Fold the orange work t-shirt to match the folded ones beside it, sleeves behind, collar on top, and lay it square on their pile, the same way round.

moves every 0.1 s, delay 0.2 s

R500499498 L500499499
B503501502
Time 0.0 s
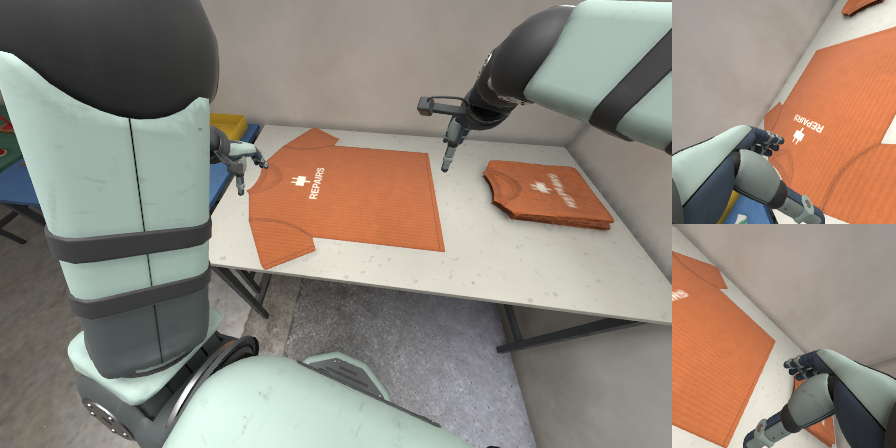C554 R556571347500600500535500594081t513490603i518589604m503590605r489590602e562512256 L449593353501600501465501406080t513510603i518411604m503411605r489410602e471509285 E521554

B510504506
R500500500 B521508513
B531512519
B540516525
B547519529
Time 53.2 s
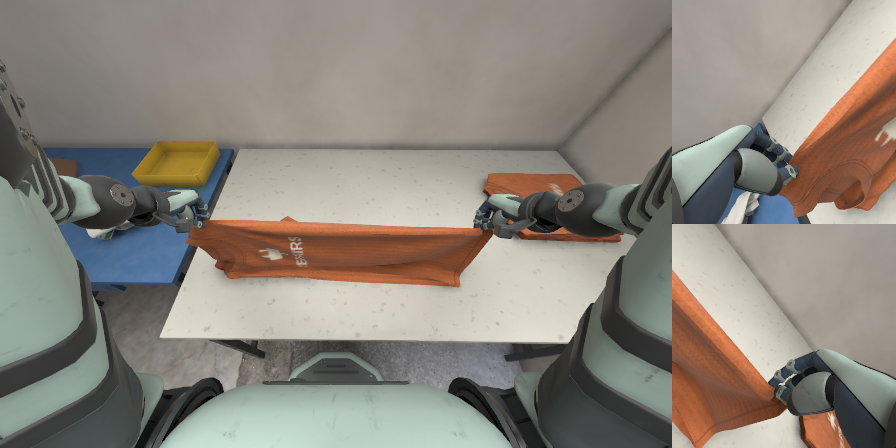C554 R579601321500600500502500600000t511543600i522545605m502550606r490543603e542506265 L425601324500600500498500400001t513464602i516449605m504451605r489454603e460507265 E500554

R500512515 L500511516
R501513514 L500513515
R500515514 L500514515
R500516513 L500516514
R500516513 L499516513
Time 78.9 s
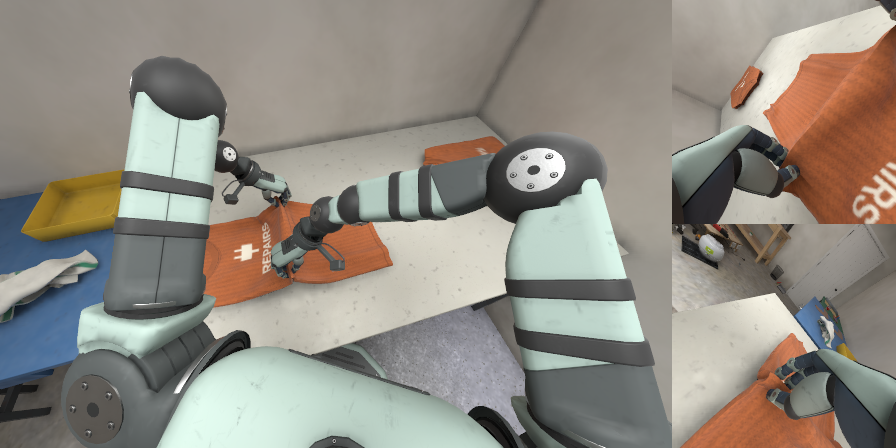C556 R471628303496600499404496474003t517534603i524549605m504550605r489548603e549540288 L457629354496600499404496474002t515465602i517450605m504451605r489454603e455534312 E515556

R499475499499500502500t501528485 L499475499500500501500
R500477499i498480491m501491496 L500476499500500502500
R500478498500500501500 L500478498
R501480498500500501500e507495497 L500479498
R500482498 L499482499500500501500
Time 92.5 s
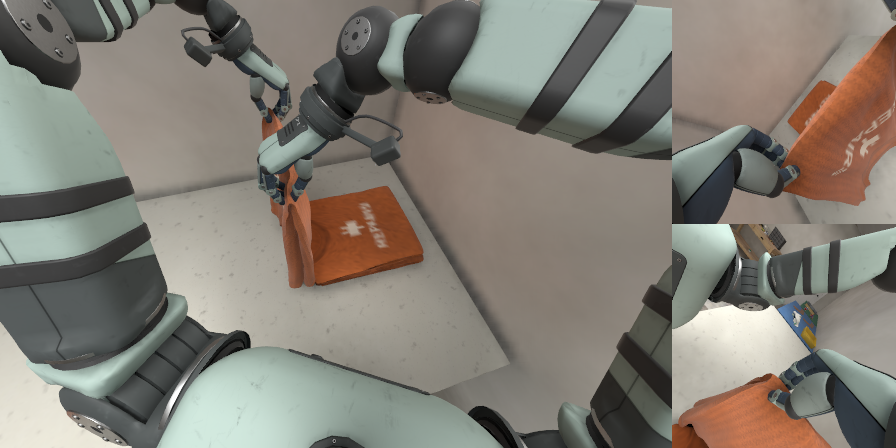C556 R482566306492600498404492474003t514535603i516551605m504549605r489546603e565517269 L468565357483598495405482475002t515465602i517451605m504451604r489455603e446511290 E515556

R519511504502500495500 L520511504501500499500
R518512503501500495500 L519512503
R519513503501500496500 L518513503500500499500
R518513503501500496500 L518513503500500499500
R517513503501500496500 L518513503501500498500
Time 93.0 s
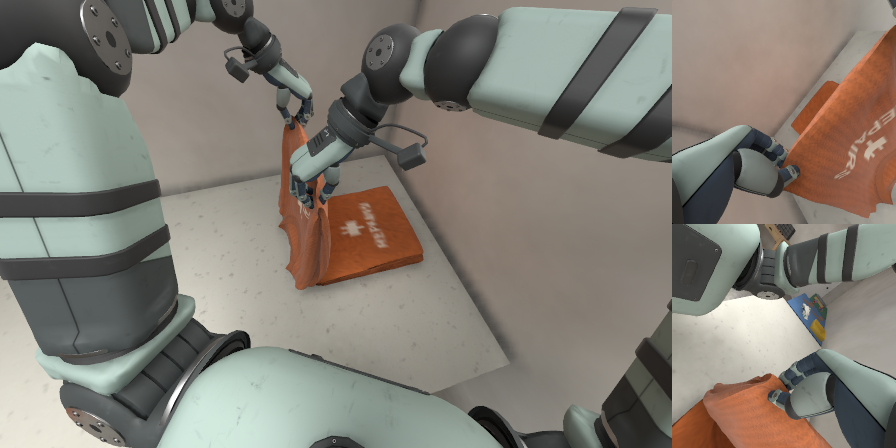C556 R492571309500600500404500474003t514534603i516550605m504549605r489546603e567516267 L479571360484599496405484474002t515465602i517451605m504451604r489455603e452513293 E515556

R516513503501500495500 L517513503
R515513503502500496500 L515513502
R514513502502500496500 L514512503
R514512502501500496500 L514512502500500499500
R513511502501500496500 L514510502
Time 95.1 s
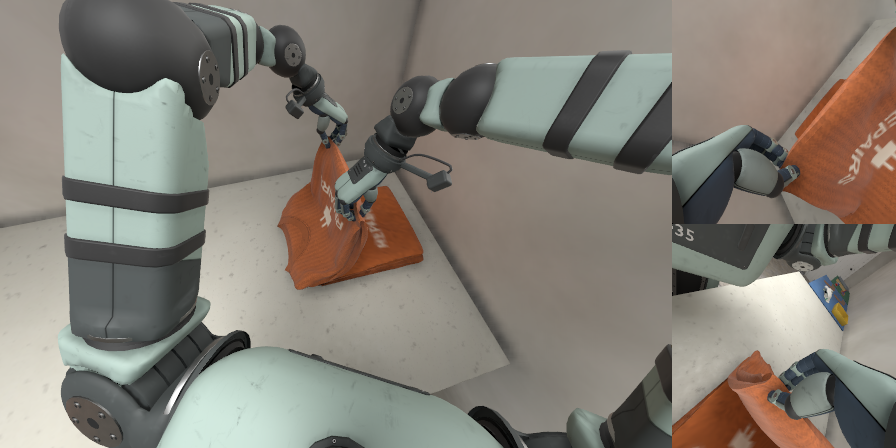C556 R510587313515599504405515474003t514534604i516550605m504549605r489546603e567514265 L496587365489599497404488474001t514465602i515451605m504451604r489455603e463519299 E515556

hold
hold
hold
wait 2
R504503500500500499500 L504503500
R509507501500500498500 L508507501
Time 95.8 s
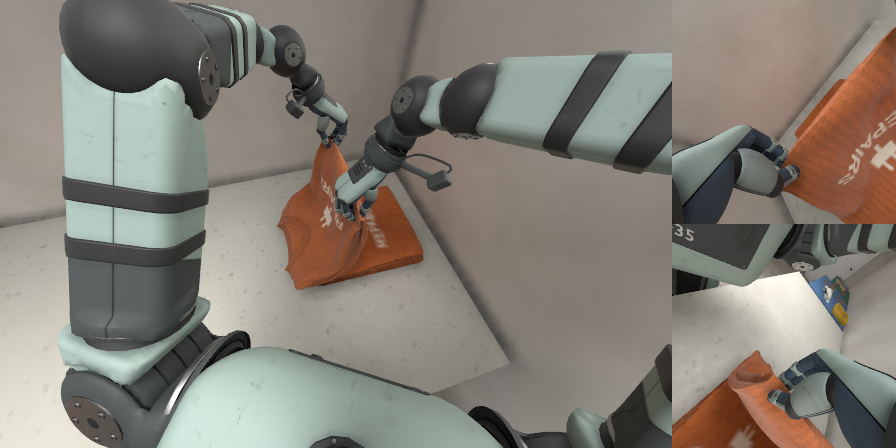C556 R510587314515599504405515474003t514534604i516550605m504549605r489546603e567514265 L496587365489599497404488474001t515465602i516451605m504451604r489455603e462519299 E515556

R512510502 L512510502501500499500
R514511503501500498500 L514511502
R515512503501500498500 L516512502
R516514502501500497500 L517513503500500499500
R517515503501500497500e503505505 L517514503500500498500
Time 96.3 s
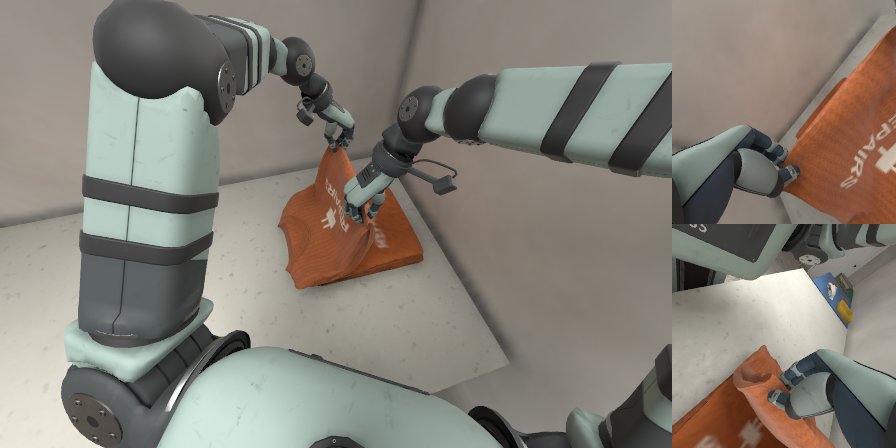C556 R515591315518598505405518474003t514534604i516550605m504549605r489546603e567515265 L501591366489599497404489474001t515465602i516451605m504451604r489455603e465521300 E515556

R518515504501500497500 L518515504501500498500
R519516504501500497500 L519516504501500498500
R520517504501500497500 L519517504501500498500
R520518504501500496500 L520517504501500498500
R519518504501500496500 L520518504501500498500
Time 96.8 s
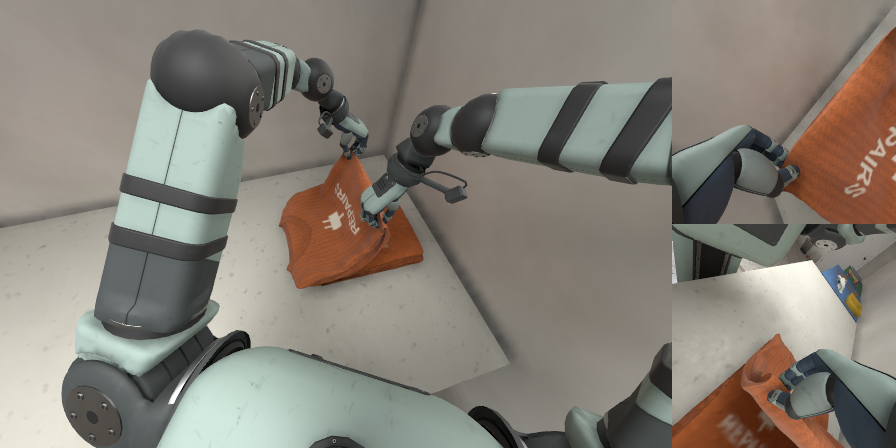C556 R524599317522597506406523474003t514534604i516550605m504549605r489546603e568516267 L510599369492600498404492474001t515465602i516451605m504451604r489455603e469527304 E515556

R519518504501500496500 L520518504
R519519504501500497500 L519519504501500498500
R519519504502500497500 L519519504
R519518504501500497500 L518519504501500498500
R518518503501500497500 L518518503
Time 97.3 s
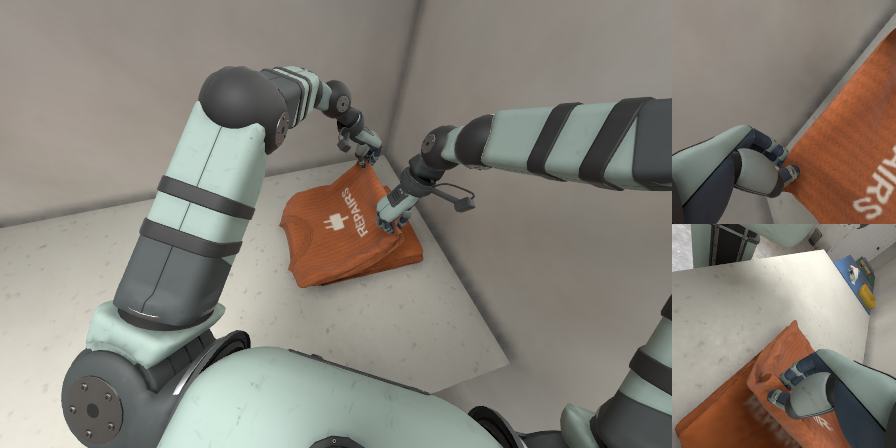C556 R534609320528596507408529475003t514534604i516550605m504549605r489546603e568518269 L521609372495600499404495474001t515465602i516451605m504451604r489455603e473535308 E515556

R516518503501500497500 L517517503501500498500
R515517503501500497500 L516516503
R514515503501500497500 L515515502501500498500
R514515503501500497500 L514515502
R513514503501500497500 L512514502
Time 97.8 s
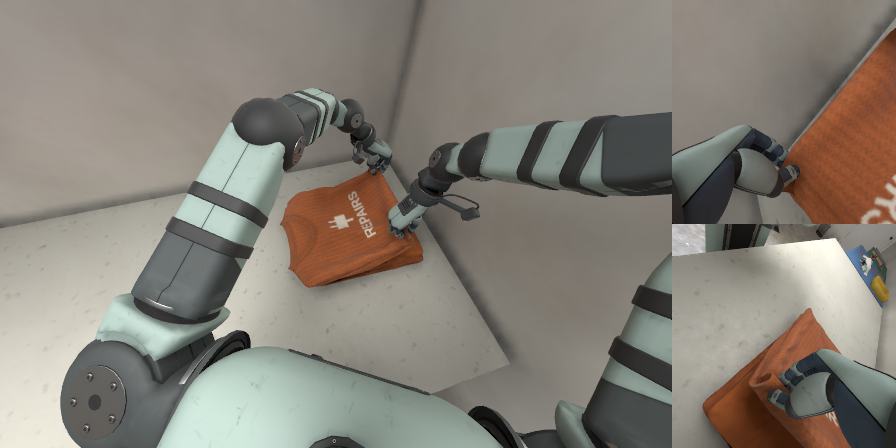C556 R543619323532594509409534475003t514534604i516550605m504549605r489546603e568522273 L530618374498600500404498474001t515465602i516451605m504451604r489455603e476545312 E515556

R510512502501500498500 L510512501500500499500
R508509501501500498500 L509509501
R505505500r501498500 L505505500
L501501498501500499500
hold
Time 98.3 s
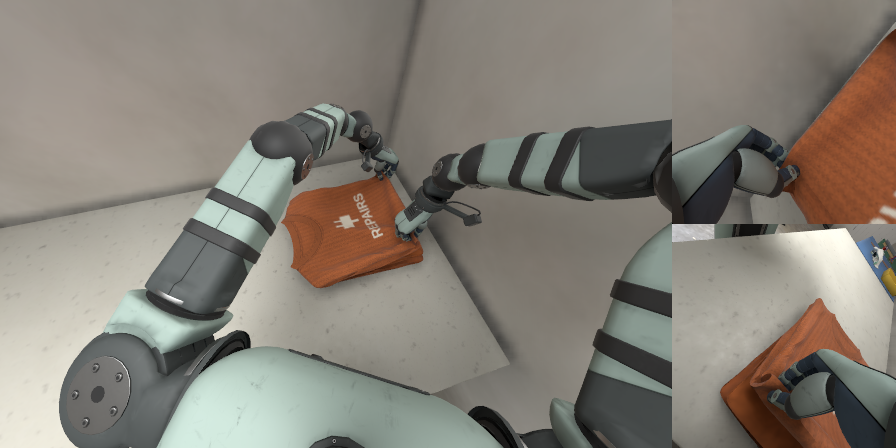C556 R549625324536593510411537475003t514534604i516550605m504548604r489546602e568525276 L535625376500600500404499474001t515465602i516451605m504451604r489455603e478554314 E515556

hold
hold
L499499499
hold
hold
R502501499 L502501499
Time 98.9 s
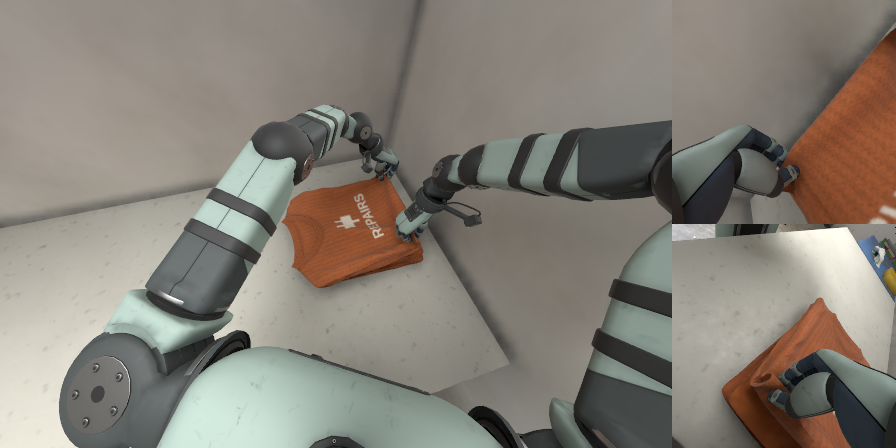C556 R549625324536593510411538475003t514534604i516550605m504548604r489546603e568525276 L536625376500600501404500474001t515465602i516451605m504451604r489455603e478554314 E515556

R505503500 L504504499
R507506501 L507506500
R508507502 L508507501
R508508502 L509508501
R508509501 L508508500
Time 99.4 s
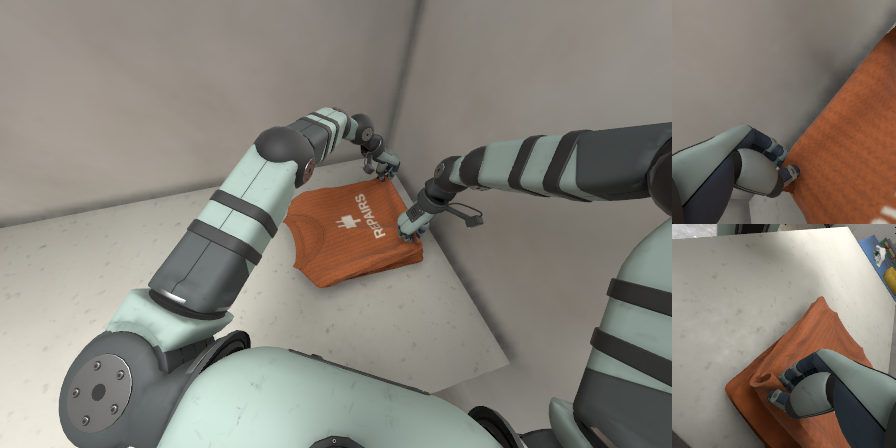C556 R551627325536593510411538475003t514534604i516550605m504548604r489546603e569526277 L537627376500600500404500474001t515465602i516451605m504451604r489455603e479557315 E515556

R508510501 L508509500500500500500
R507510501 L507510499
R506510501 L505511499
R505510500 L504510499
R504509500 L503509498
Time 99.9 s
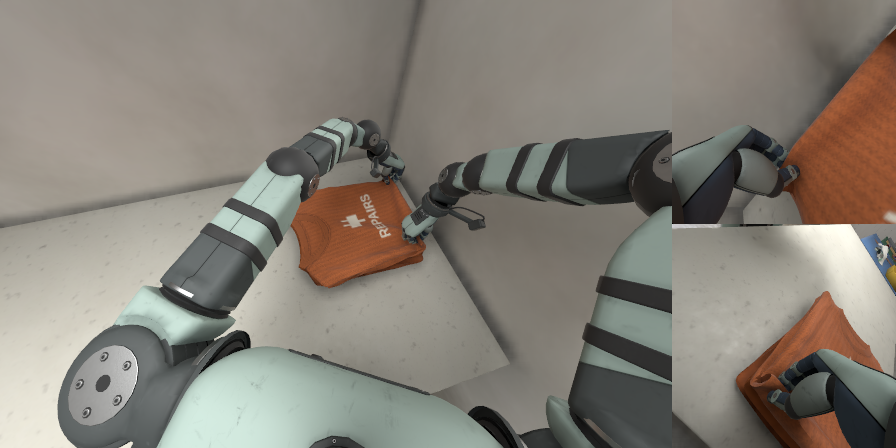C556 R555632326536593510411537475003t514534604i516550605m504548604r489545603e570529279 L542632377500600500404500474001t515465602i516451605m504451604r489455603e480566316 E515556

R502508499t503529484 L501507498
R501504499
hold
hold
hold
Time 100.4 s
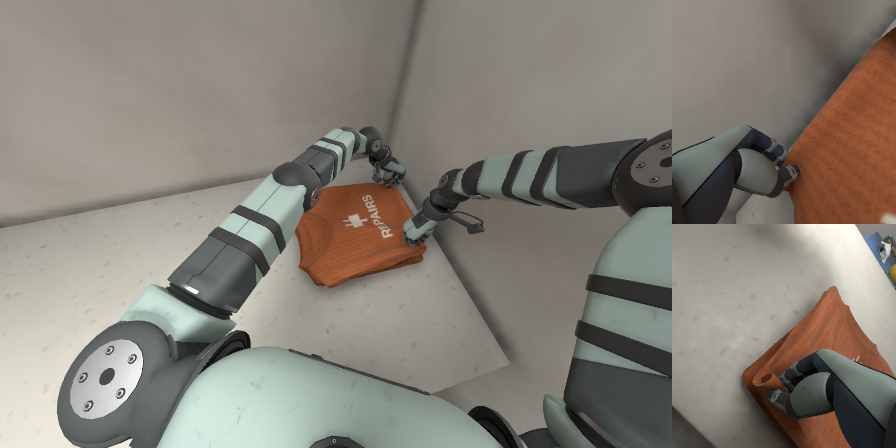C556 R557636326536593510411538475003t514534604i516549605m504548604r489545603e571532280 L543636378500600500404500474001t515465602i516451605m504451604r489455603e480573316 E515556

hold
L499500497
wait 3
Rt503526486i501483493m500493497 L499499497t501480490i500517493m500507497
R500500499t501515494i501490497m500496499r500501499 Lt501483492i501515494m500506498
R499499498t499501499i501498499m500501500r500504499 L499498497t500488496i501512496m500504499r501500500
R499498498t498496500i500501500m500501500r500504499 Lt499498500i502505499m500501500r501496500
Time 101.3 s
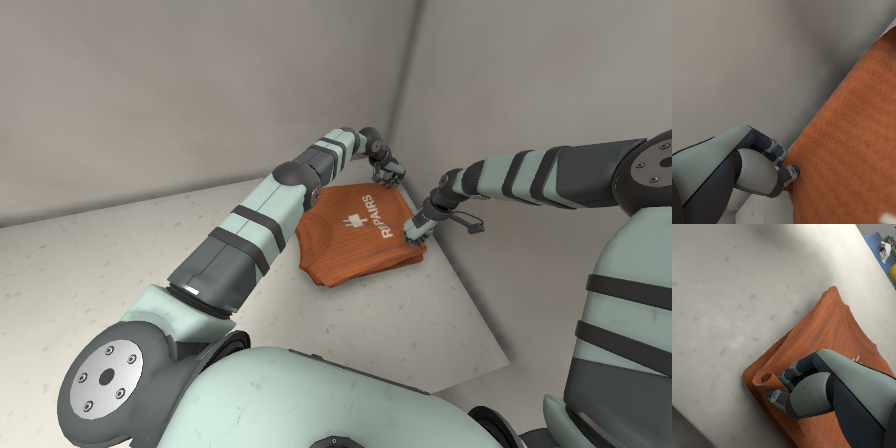C556 R557636326536593510411538476003t514533604i517549605m504548605r489545603e571532281 L543636378500600500404500474002t514465602i514450605m504451604r489455603e480573316 E515556

R499498498t498493500i500503500m500504500r500507500 L498498497t498507502i500498500m500497500r501493499
R499497498t498496500i500502500m499502501r500503500 Li501500499m500499500r500495499
R499497499t498494500i500505500m499506501r500505500 L498498497t498509501i501496499m500495500r500494500
R499497499t499497500r500502500 L498498497t498505500i501499499m500499500r500498500
R499497499t500496500i500506500m500508500r500505500 Lt499506500i500495500m500496500r500496500
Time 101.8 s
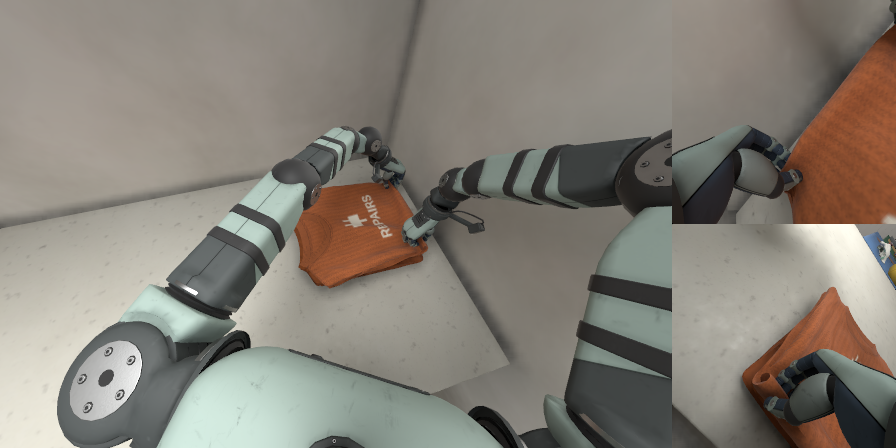C556 R557635326536593510411538476013t513526604i517551605m503551605r489552602e570531280 L543636378500600500404500474009t513471604i517449605m504449605r490449602e480571316 E515556

R498497499t501500500i500502500m500502500r500502500 L498498498t500502500i500498500m500499500r500498500
R498497499t501497500i500504500m501503500r500505500 Lt500504500i500495500m500495500r500495500
R499497499t500498500i500501500m501500500r500503500 L498498497t500501500i500498500m500498500r500498500
R499497499t500495500i500505500m500504500r500505500 L498498497t500504500i500495500m500495500r500495500
R499496499t500498500i500501500m500501500r500501500 L498497497t500501500i500499500m500498500r500498500
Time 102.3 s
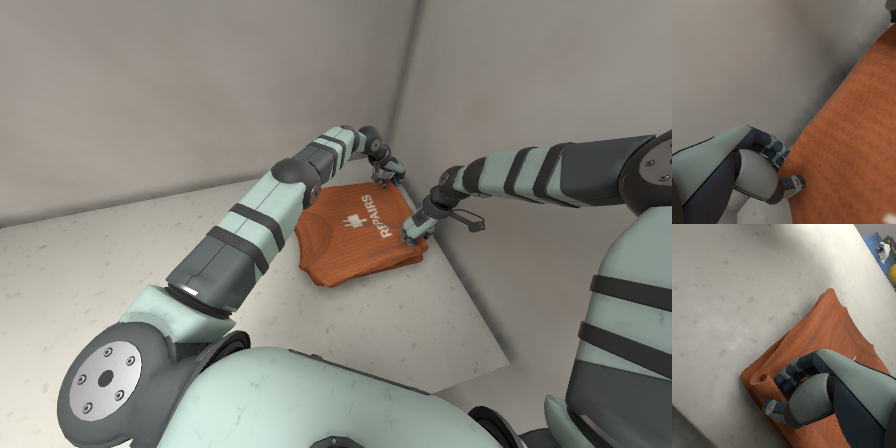C556 R556634326536593510411538475023t513522604i518557605m503558605r489557602e570531280 L543635378500600500404500474021t512478604i518444605m504444605r490444602e480571316 E515556

R499493498t500496500i500504500m500504500r500503500 L498494497t500505500i500496500m500495500r500495500
R499489498t500499500i500501500m500501500r500501500 L498489497t500502500i500499500m500499500r500499500
R499486498t500497500i500503500m500503500r500503500 L498485497t500504500i500496500m500496500r500496500
R499484498i500501500m500501500e503495495 L497482497t500502500i500499500m500499500r500499500
R498481497t500497500i500502500m500502500r500503500 L496480497t500503500i500497500m500497500r500497500
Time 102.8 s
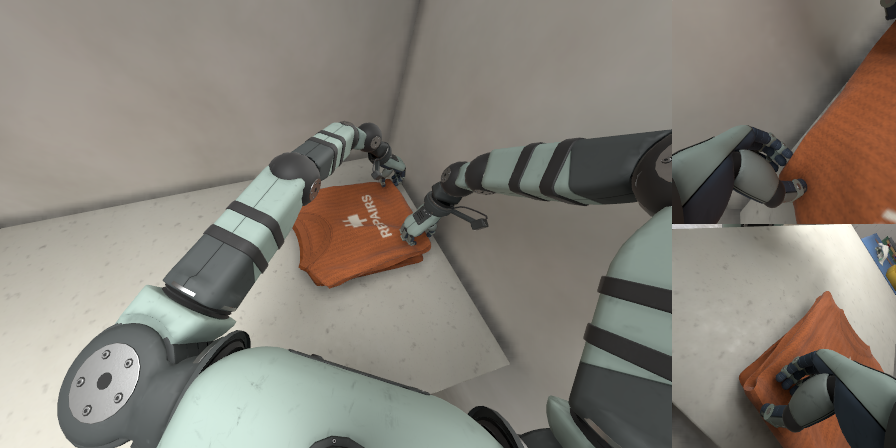C556 R556630326536593510411538476031t512518604i518561605m503561605r489561602e570529278 L542632377500600500404500474029t512481604i518440605m503440605r490440602e480568316 E515556

R497480496r500501500 L495479497r500499500
R495479495t500498500i500502500m500502500r500502500 L494478496t501503500i500497500m500497500r500497500
R494479494 L492477495t501502500i500499500m500499500r500498500
R494479493t500498500i500502500m500502500r500502500 L491478495t500503500i500498500m500498500r500497500
R493480492 L491478495t500502500
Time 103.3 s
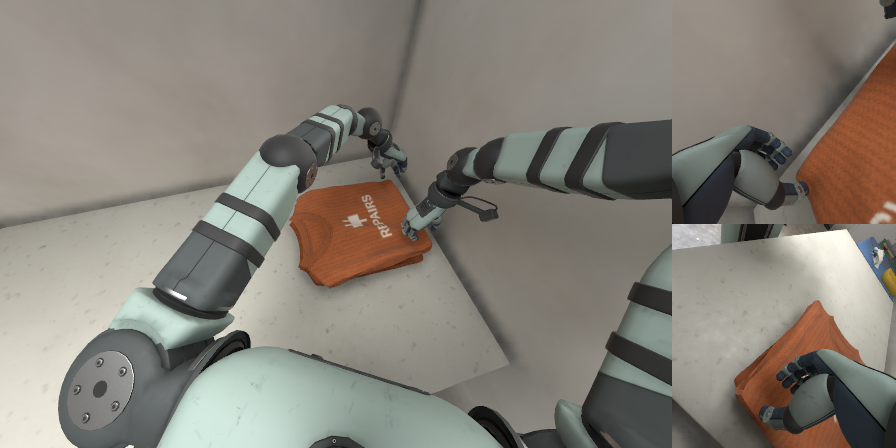C556 R555621325536593510411538476036t512515604i518564605m503564606r489564602e570524274 L541622377500600500403500474036t512485604i518436605m503436605r489436602e479559315 E515556

R492481492t500498500i500502500m500502500r500502500 L491480495t500502500i500498500m500498500r500498500
R492482491 L490480496
R492484491t501498500i500502500m500502500r500502500 L489482496t500502500i500498500m500498500r500498500
R492486491 L489484496r500499500
R492489492 L491487495i500498500r500499500
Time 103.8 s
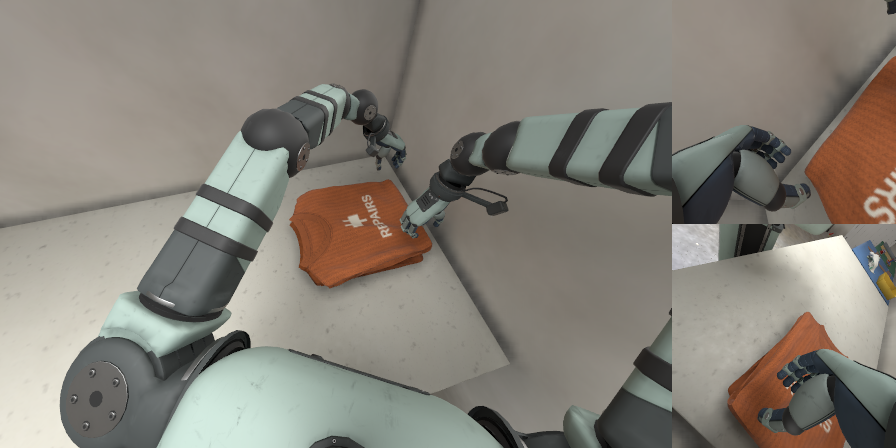C556 R551611321536593510411538476041t512513604i518566605m503566606r489567602e569517268 L536612375500600500403500474040t513487604i518434605m503434605r489433602e477549313 E515556

R494491493t500499500i500501500 L493489496m500499500
R496494495 L496493497
hold
L499499498
R500500500
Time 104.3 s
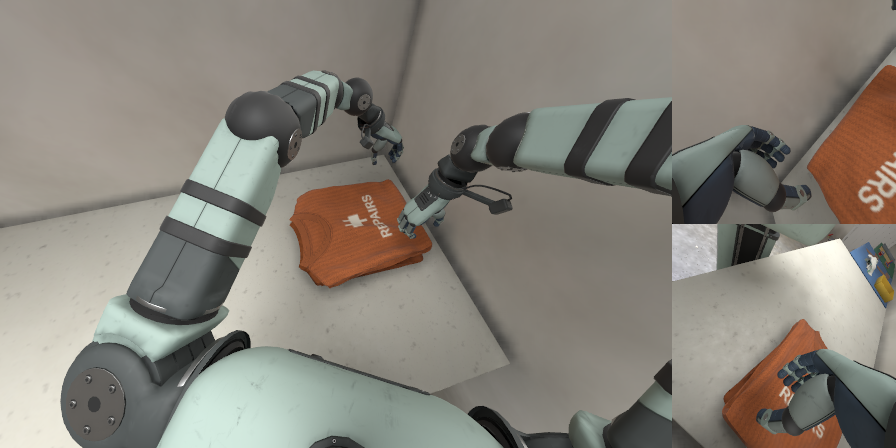C556 R548607318536593510411538476044t513511604i518567605m503567606r489568602e569514264 L533607374500600500403500474043t512489604i518432605m503433605r489432602e476543311 E515556

R499500499t500499500m500501500r500501500 L498499499t500501500i500499500m500499500r500498500
R494499495500499501500 L493499500
R489499490499499502500i500501500m500502500r500502500 L487499502t500502500m500499500
R484499488499498503500t500499500m500501500r500501500 L481500502t500502500i500498500m500498500r500498500
R482500486498497503500t500499500i500502500m500501500r500501500 L478500503i500499500r500499500
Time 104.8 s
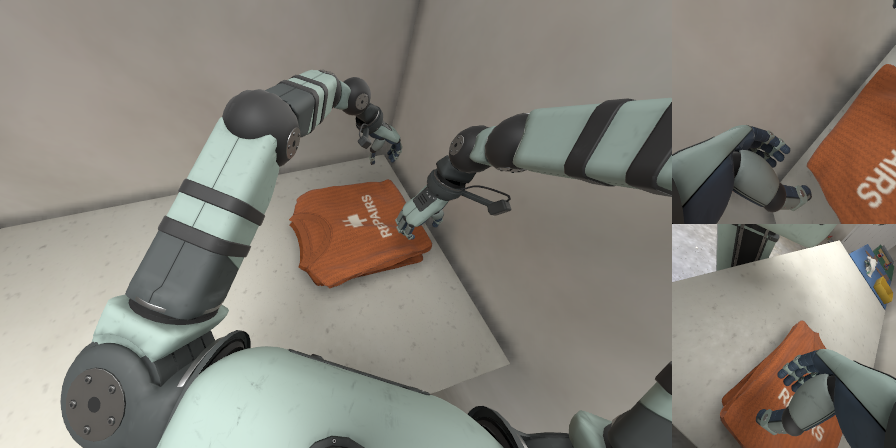C556 R547607317535593510410537475045t513511604i518567605m503568606r489568602e569514263 L531606375500600500403500474045t512489604i518432605m503432605r489431602e475542311 E515556

R480500485498497504500m500501500r500501500 L476500504t500503500i500497500m500497500r500497500
R479501483498497504500t500499500 L474502505t500501500i500499500m500499500r500499500
R477502482499497504500t500498500i500501500m500502500r500502500 L473503505t500504500i500496500m500497500r500497500
R476503481498496504500m500501500 L471503505t500501500i500499500m500499500r500499500
R475504480498496505500t500498500i500502500m500502500r500502500 L470504505t500504500i500496500m500496500r500496500
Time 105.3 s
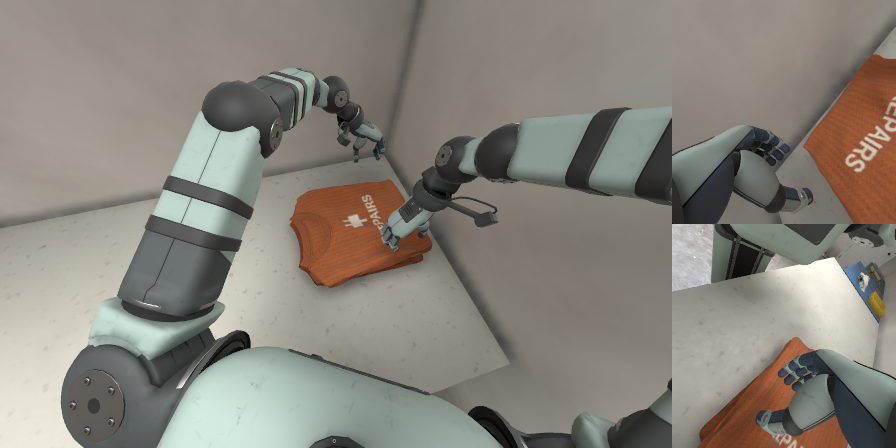C556 R537607310529595509410530469047t513510604i518569605m503569606r489570602e569513262 L520607378500600500403500474050t512492604i518429605m503429605r489429602e470541313 E515556

R474505480498496505500e504505506 L470505506t500501500i500499500m500499500r500499500
R474507480498496505500t500498500i500502500m500502500r500502500 L470509506t500504500i500496500m500496500r500496500
R475510480498496505500m500501500r500501500 L470511506t500501500i500499500m500499500r500499500
R476513480498496506500t500498500i500502500m500502500r500502500 L471514505t500504500i500496500m500496500r500496500
R477515481497496506500i500501500m500501500r500501500 L474517505t500501500i499499500m500499500r500499500
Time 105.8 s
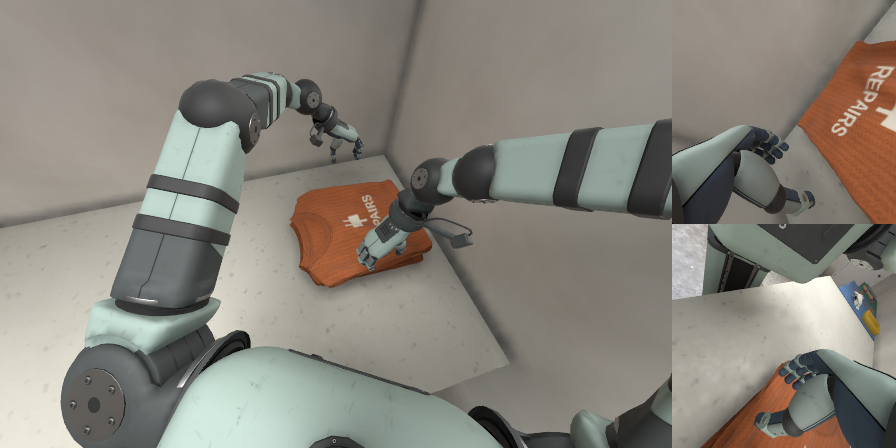C556 R524610300520598507410522462052t513507604i518571605m503572605r489572602e570515264 L505611382500600501403500474057t512496604i518425605m503425605r489425602e462541315 E515556

R479519483497496505500t500498500i500502500m500502500r500502500 L478521504t500504500i499496500m500496500r500496500
R482523485498496505500 L481525504t500501500i500499500m500499500r500499500
R487526488498496505500t500497500i500502500m500502500r500502500 L487527502t500505500i500496500m500496500r500496500
R491527492498496505500t500499500 L492527500t500502500i500499500m500499500r500499500
R495528495498496505500t500498500i500502500m500502500r500502500 L495526499t500505500i500496500m500496500r500496500
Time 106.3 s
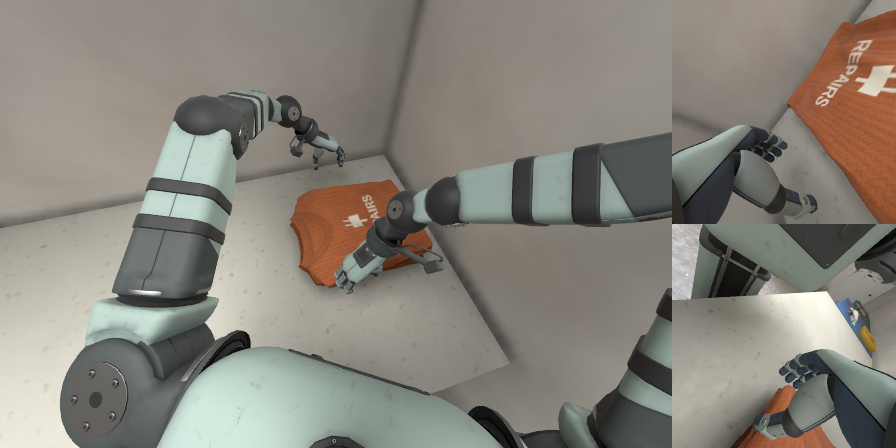C556 R512620291511599504412511455056t513505604i518574605m503574605r489574602e568520271 L492622385500600501404500474064t512499604i518422605m503422605r489421602e456548319 E515556

R497527497499497504500 L497525499500500500500t500501500i500499500m500498500r500499500
R499526498499497504500t500498500i500502500m500502500r500502500 L499524498t500504500i500496500m500495500r500496500
R499523499499497504500 L500522498t500501500i500499500m500498500r500498500
R500520500499497503500t500498500 L501519498t501504500i500496500m500495500r500495500
R501517500499498502500i500501500m500501500 L500515498t501504500i500496500m500496500r500495500
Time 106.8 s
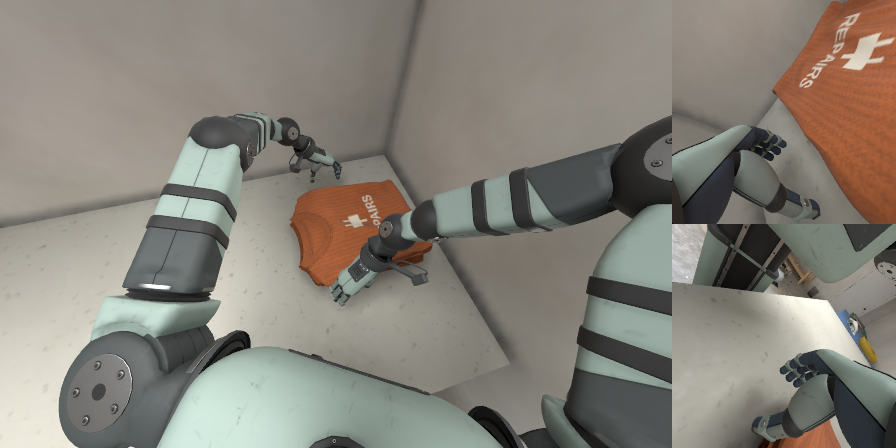C556 R510635290503600501414503449061t513503604i518576605m503576605r489577602e566530280 L490635385500600500404500474074t512504604i518417605m503417605r489417602e455556321 E515556

R500510501 L501509496
R499503502500500501500 L501502495
R499500503 L502499493
R499500504 L502499492
R499500506 L502499491
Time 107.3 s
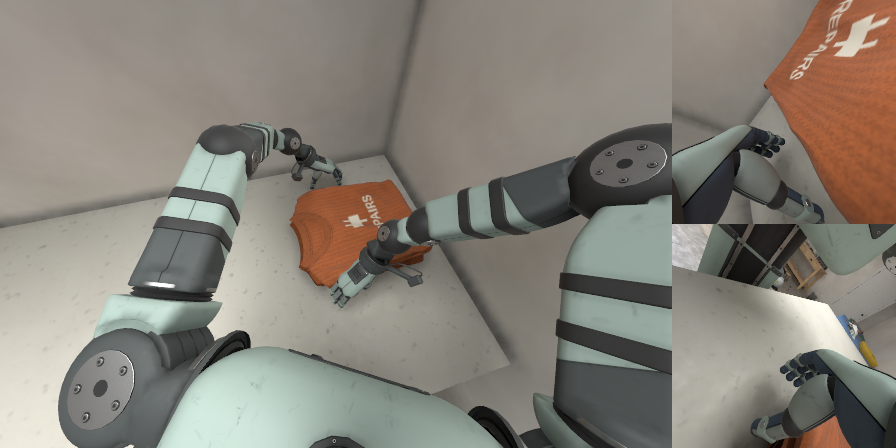C556 R509640291500600500415500447063t512501604i518577605m503577605r489577602e566536285 L490641384500600500404500473080t513508604i518413605m503413605r489412602e455560322 E515556

R498499506 L502499491e507499500
R498499507 L502499491
R498500507 L502500491
R498500506 L502499491
R498500506 L502499491
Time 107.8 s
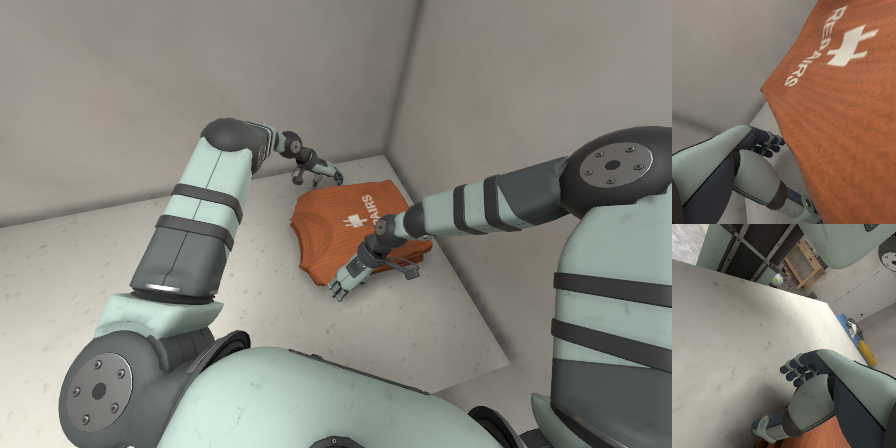C556 R508640295500600500415500447063t512501604i518577605m503577605r489577602e565537285 L491641380500600500404500474080t513508604i518413605m503413605r489412602e458557321 E515556

R498500506 L503499491
R498500507 L503500491
R499499506 L502500492
R499499505 L502499493
R499500504 L502499494
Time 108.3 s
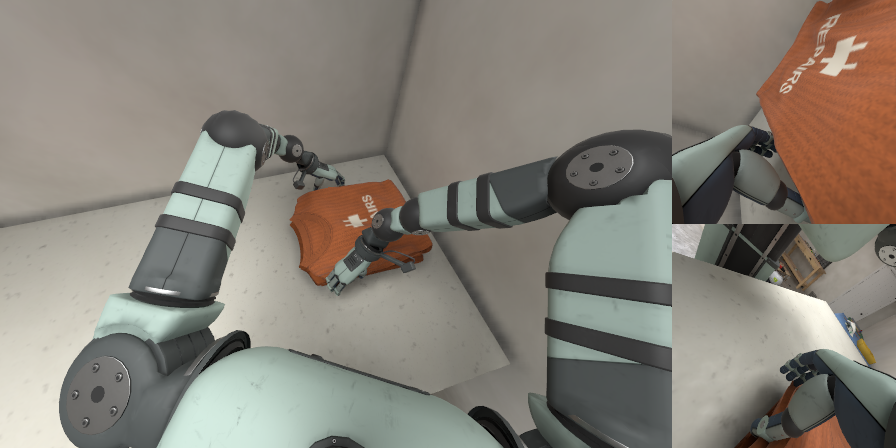C556 R507641299500600500415500447063t513501604i518577605m503577605r489577602e564539287 L492641376500600500404500473080t513508604i518413605m503413605r489412602e461553320 E515556

R499500504 L501499494
hold
hold
L501500498
hold
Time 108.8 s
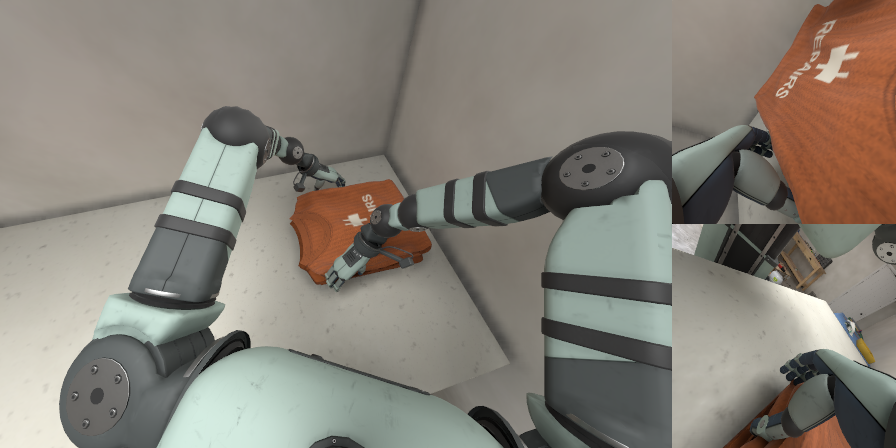C556 R507641301500600500415500447063t513502605i518577605m503577605r490578602e563540287 L493641375500600501404500473080t513508604i517413605m503413605r489412602e463551319 E515556

hold
hold
Li501500500
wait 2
Rt499499500
hold
Rr499499500
Li501500500
Rt499500500r499498500
Li502500500
hold
R500500500 L500499497
R499499501r500499501 L501499496
R499499502 L502499495
R499499503 L502499494
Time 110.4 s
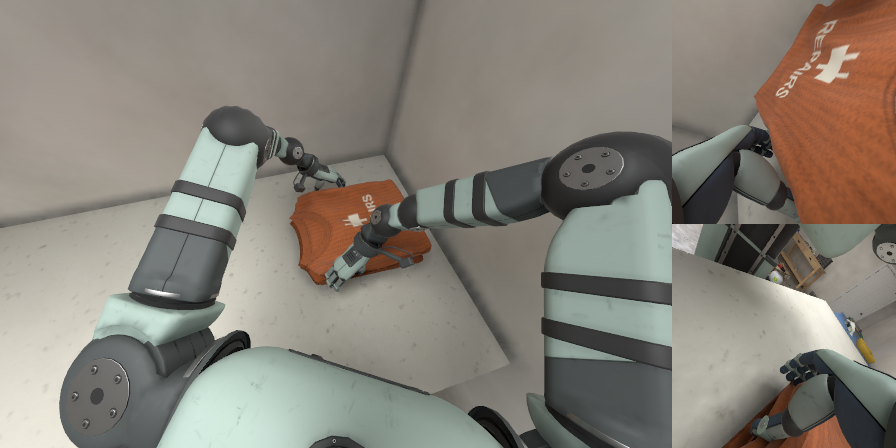C556 R507641301500600500415500447063t512501605i518577605m503577605r489577602e563540287 L493641374500600500404500473080t513508604i518412604m503413605r489412602e463551319 E515556

R499499503t499500500r499499500 L502499493t500501500i502501501
R499499503 L502499492
R500500504 L503499492i504502501
R500500504 L503500493
R500501504t497499499 L502500495
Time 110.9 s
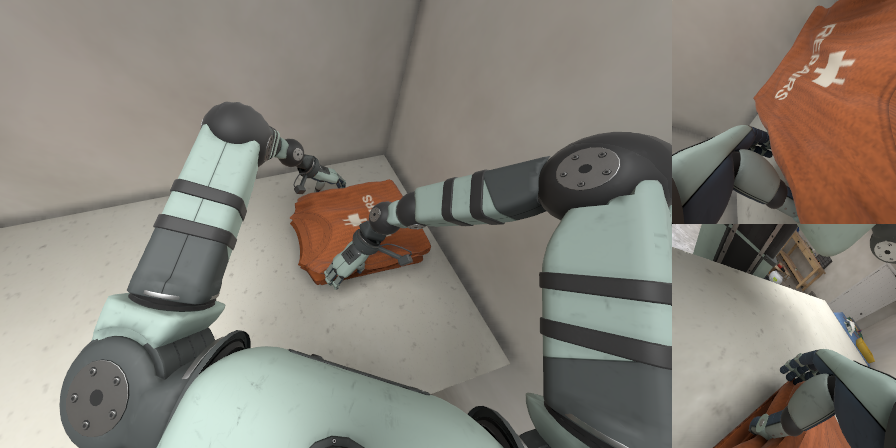C556 R506640302500600500415500447063t514502605i518577605m503577605r490578602e563540287 L493641372500600501404500473080t512509604i516412605m503413605r489412602e464549318 E515556

Rt496498499 L501501496
R500502503r498498500
Rr498497500
R500502502t496498500 Lm502500500
Rt496498500r498495500
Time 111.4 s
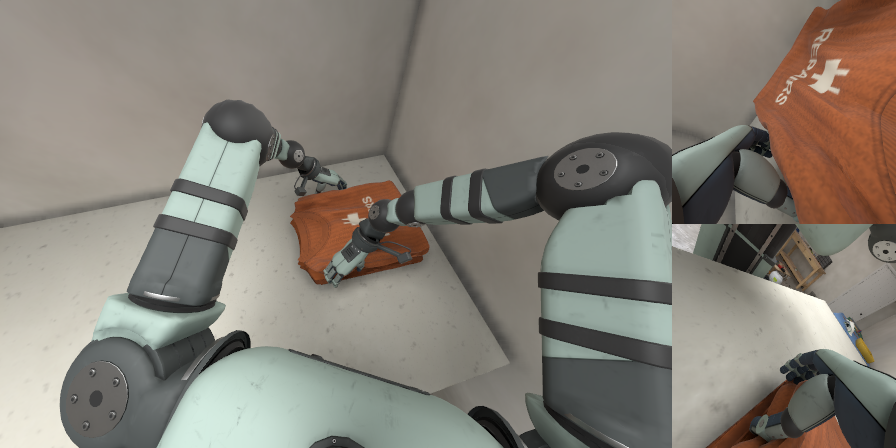C556 R506640303500600500416500446063t514502604i518577605m503577605r490580602e562540288 L494641371500600501404501473080t512509604i518413605m502413605r489412602e465548318 E515556

Rt496498500
R501501499t498499500i500501500m500501500r498496501 L500500500t500499500i500501500m502500500
R503500493t499499500 L499500504m502500500
R504500488t500498500i500502500m500502500r499499501 L497499509t501500500i499500500m502500500
R505499484t502499500 L496497513t500501500m501500500
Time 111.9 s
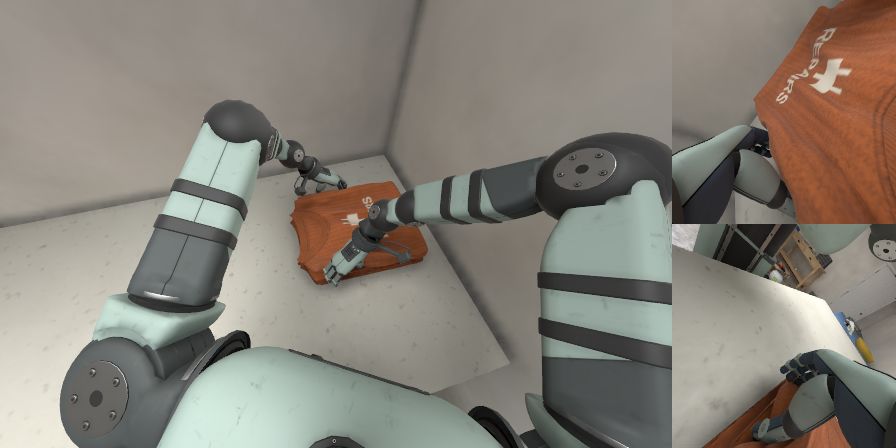C556 R506640303500600500415500447066t510499604i518578605m503578605r488577602e562540288 L494641371500600500404500473080t513508604i519413605m504412605r489412602e465548318 E515556

R505496483t503499500i500502500m500502500r500502500 L495495515i498500500m499500500
R505493481r501504500 L495493516
R505491481t502499500i500503500m500503500r502505500 L495489515i499499500
R505487483t501499500e510490492 L495484513500500500500
R505483484t500498500r501503499 L495480509t500501500m500499500r500499500
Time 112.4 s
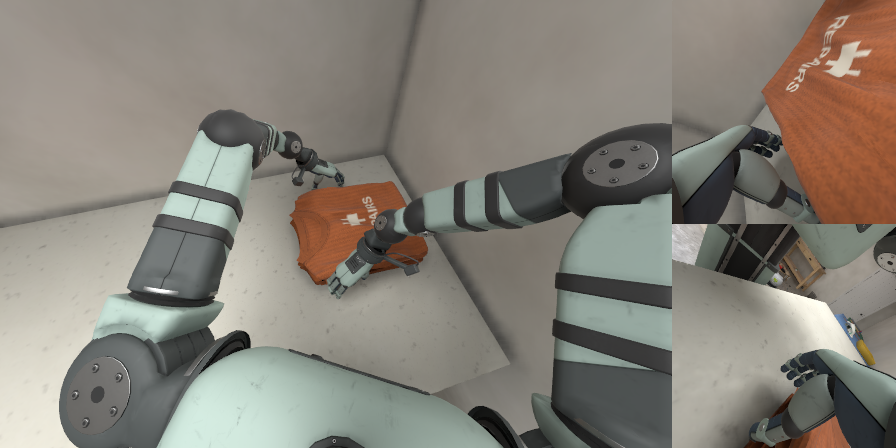C556 R508638295500600500415500447069t512498604i518580605m503580605r488579603e564537285 L492639379500600500404500474080t513509604i518413605m504412605r489412602e460553320 E515556

R504480487t500498500i499502500m500502500r500503499 L496478504
R504478490t500498500 L497476500
R503476493t500497500i500502500m500503500r500503500 L496475498
R502476495t500498500i500501500 L496475497i500498499
R502476496t500498500i500502500m500503500r500503500 L497475496
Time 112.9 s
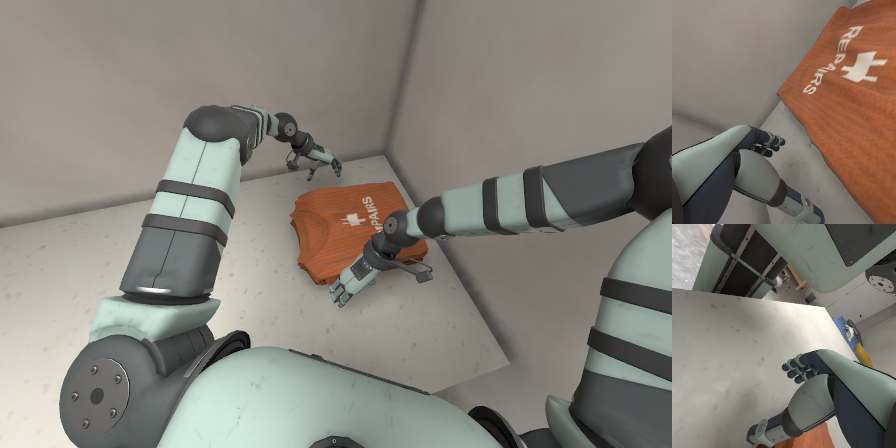C556 R510629289500600500415500447076t513495604i517584605m503583606r489584602e569529279 L489629383500600500404500474080t513510603i517413605m504411605r489411602e456551320 E515556

R502477497 L497477495m500499500r500499500
R502477497t500498500i500502500m500503500r500502500 L497478495
R502479497 L497479495t500501500
R502481498t500498499i500502499m500502499r500502500 L498481495
R501483499m500502500 L498483495
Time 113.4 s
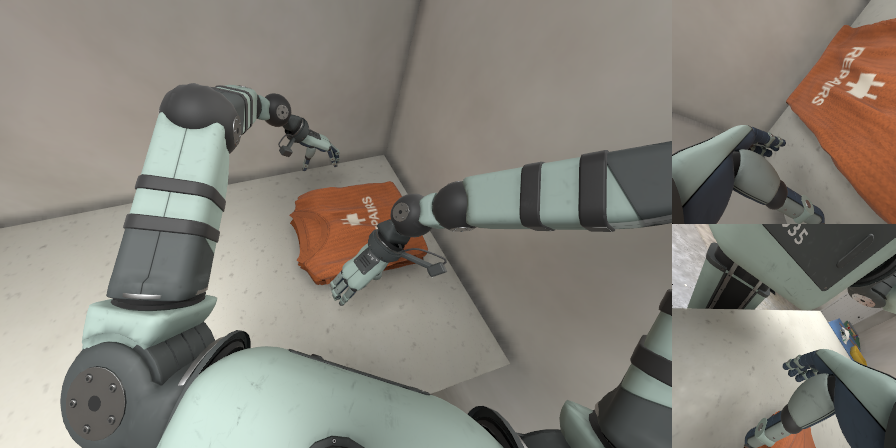C556 R511617287500600500415500447081t512492604i518587605m503587606r489587602e572522272 L487617381500600500404500474080t513510603i517415605m504411605r489410602e455543317 E515556

R501485499t500498500r500502500 L498485495
R501488498i500503499 L498488496
L499494497
hold
hold
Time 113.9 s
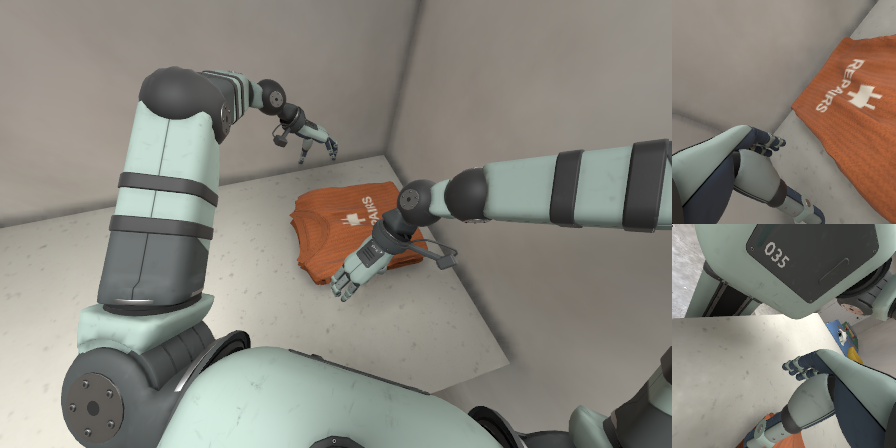C556 R512609287500600500415500447081t512490603i517586605m503589606r489590602e574518267 L486609380500600500403500474080t513511603i517415605m504411605r489410602e454538315 E515556

hold
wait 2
L501499499
L502499499
hold
hold
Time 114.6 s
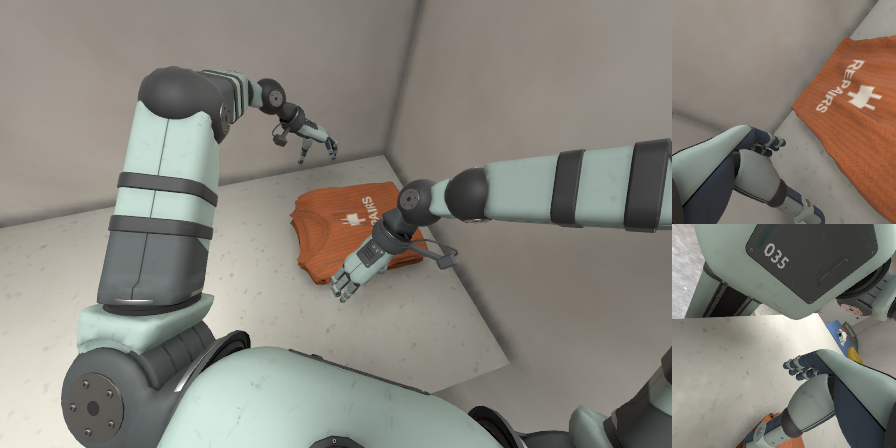C556 R512610287500600500415500447081t512489603i517588605m503589606r489590602e574518266 L486609380500600500403500474080t513511603i517415605m504411605r489410602e454538315 E515556

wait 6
B497501500
B490505500
R500499498 B479509500
B469514500
B460518501
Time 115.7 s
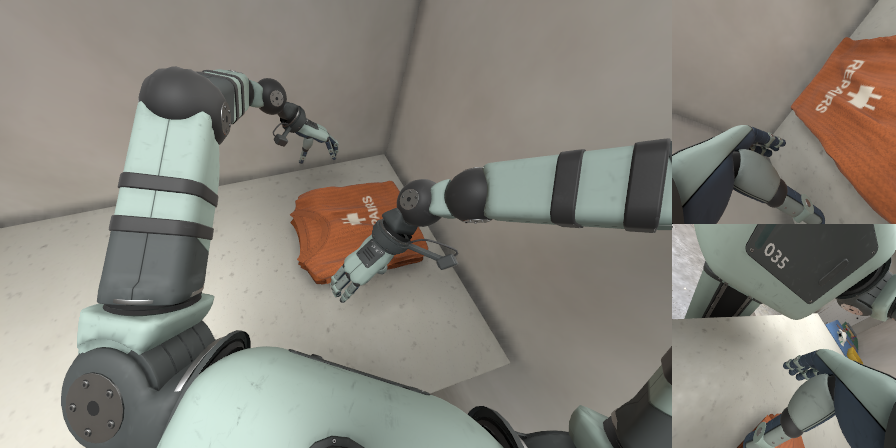C557 R511610287500600500415500447081t512489603i517588605m503589606r489590602e573518265 L486610380500600500403500474080t513511603i517415605m504411605r489410602e453538314 E515556

B453521501
B447523501
B442526501
B437528501
B436529501
